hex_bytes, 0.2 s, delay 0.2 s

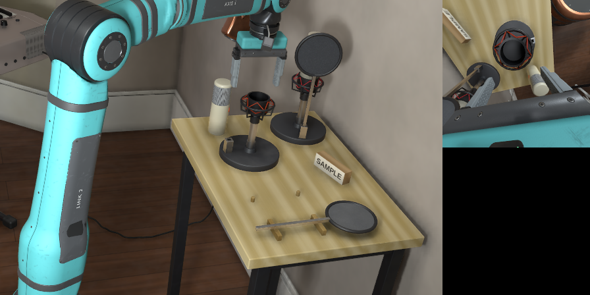R 179 761 1602, 1 100 0, -96 0 -28, 97. Camera 944, 6 51 86, 99 -12 0

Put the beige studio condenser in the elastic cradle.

67885983D7FC8114306ED
